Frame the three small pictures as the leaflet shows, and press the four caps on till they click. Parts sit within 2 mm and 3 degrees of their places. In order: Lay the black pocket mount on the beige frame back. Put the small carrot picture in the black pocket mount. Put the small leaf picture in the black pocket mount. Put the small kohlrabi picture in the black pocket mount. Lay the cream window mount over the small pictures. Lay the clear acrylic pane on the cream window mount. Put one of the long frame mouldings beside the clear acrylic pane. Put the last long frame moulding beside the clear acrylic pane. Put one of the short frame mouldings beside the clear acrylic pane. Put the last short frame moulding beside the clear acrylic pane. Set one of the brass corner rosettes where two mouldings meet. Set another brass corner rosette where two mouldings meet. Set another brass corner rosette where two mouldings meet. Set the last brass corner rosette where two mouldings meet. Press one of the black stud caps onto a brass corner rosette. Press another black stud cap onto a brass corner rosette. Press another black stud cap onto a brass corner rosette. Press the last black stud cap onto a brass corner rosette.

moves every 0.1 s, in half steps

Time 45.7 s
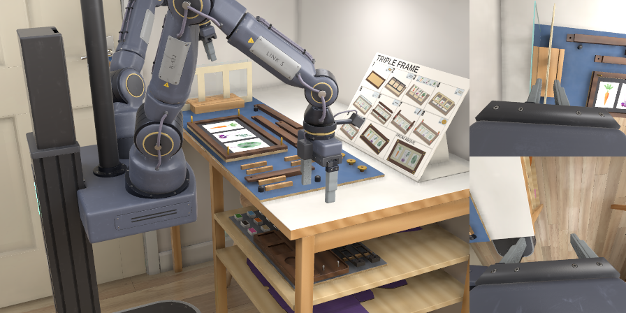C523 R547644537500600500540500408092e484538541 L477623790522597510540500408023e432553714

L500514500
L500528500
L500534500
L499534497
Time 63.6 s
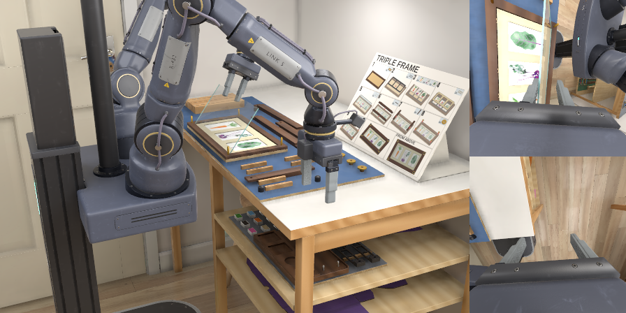C523 R547644536500600500540500408092e484538541 L496634695465584458421450466035e447551705

L523526512e533520504
L533538515
L533546513
L531550515
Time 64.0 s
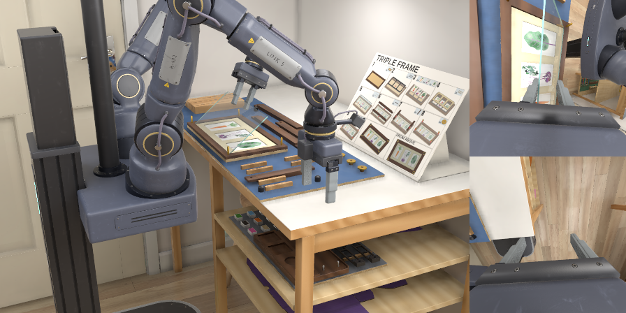C523 R547644536500600500540500408092e484538541 L503643698465584458421449466036e455557707

L527554513
L523556512
L518558509
L510548506
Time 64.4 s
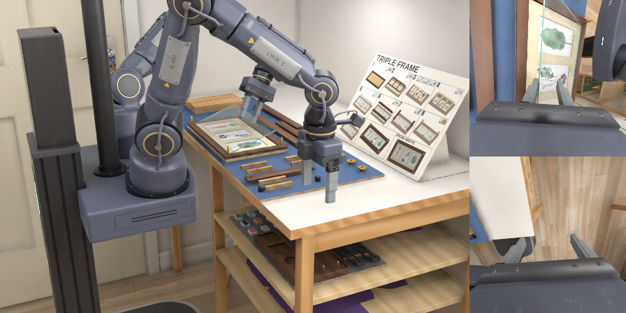C523 R547644536500600500540500408092e484538541 L509656700464584458421449466036e463565709

L507536503
L509520504
L512504507
L514498508
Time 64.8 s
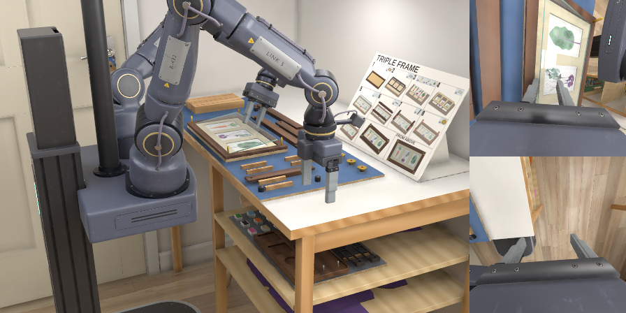C523 R547644536500600500540500408092e484538541 L511659701465584458421449466036e466570710

L515498506
L515498506
L512498507
L507500505
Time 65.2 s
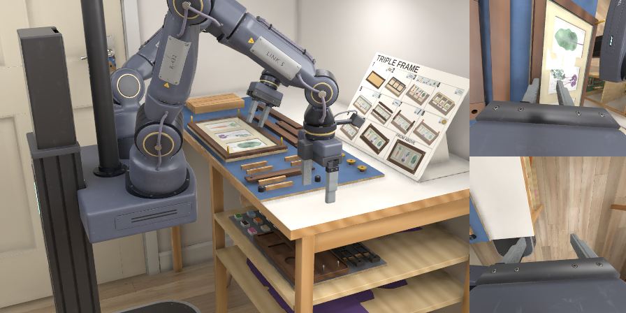C523 R547644536500600500540500408092e484538541 L515659703465584458421450466035e468572710

hold
L498498499
L498498499
L498494499500500500503
L500476500
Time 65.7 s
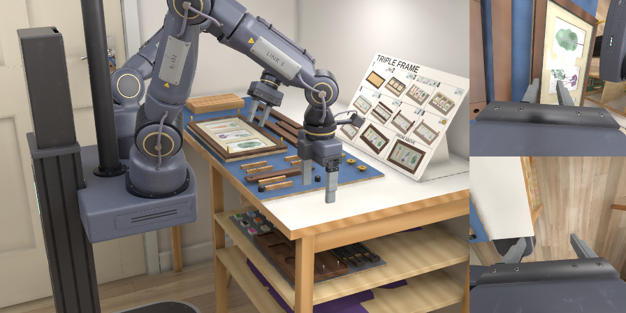C523 R547644536500600500540500408092e484538541 L515658703465584458421449466035e469572710

L501458507503500499500
L517458539511500489500
L534470572520502482500
L543484593526502478500
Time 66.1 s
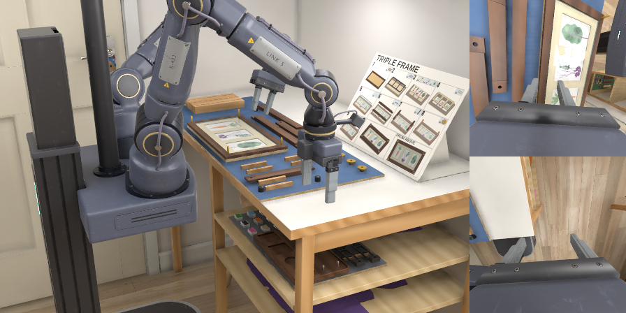C523 R547644536500600500540500408092e484538541 L520651714472590468416461462038e467569709

L547496598527504476500
L548500601527504474500
L550500602530502473500
L547500598529502475500
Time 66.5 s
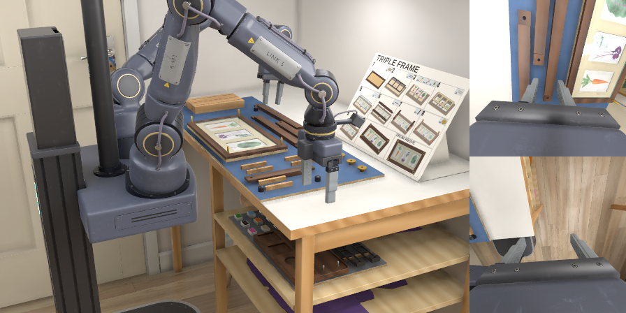C523 R547644536500600500540500408092e484538541 L530651733487598485411482458038e468572710

L543506593527502476500
L531528568520502482500
L517546539511502489500
L507550516
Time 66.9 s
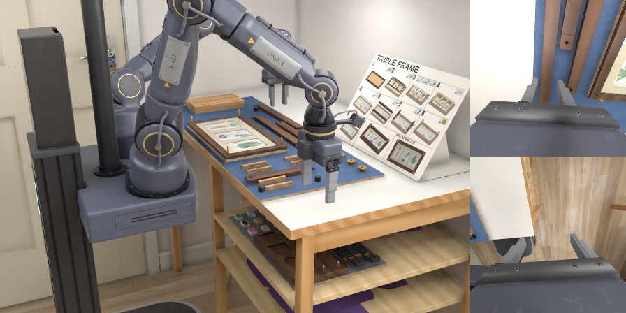C523 R547644537500600500540500408092e484538541 L537657748500600499409499459038e470577712

L500540504503500499500
L498522499
hold
hold
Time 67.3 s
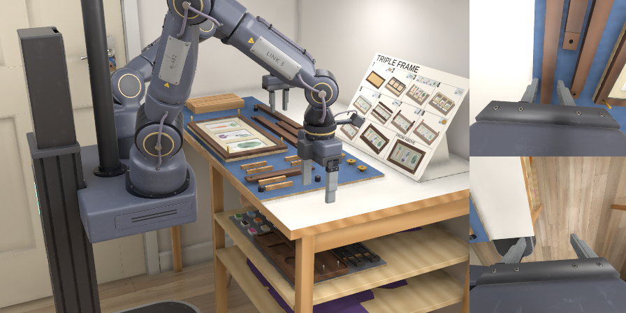C523 R547644536500600500540500408092e484538541 L537662748500600500409500459038e471580713

L498512499
L498526499500498500500
L497530501
L498524499
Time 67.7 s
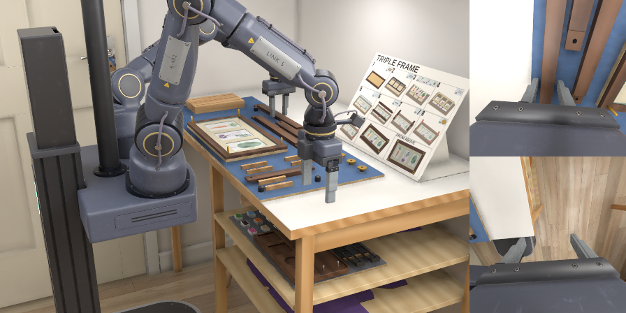C523 R547644536500600500540500408092e484538541 L537666748499600500409500458038e472582714

L498512499
hold
L498498499
L498498499501500498461
hold
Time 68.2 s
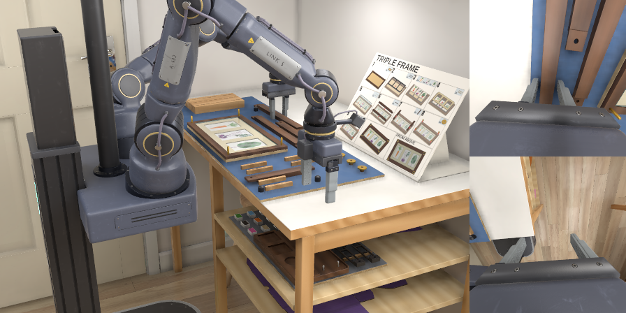C523 R547644536500600500540500408092e484538541 L537668748500600500409500458038e472582714

L498498499500500500500
hold
hold
hold
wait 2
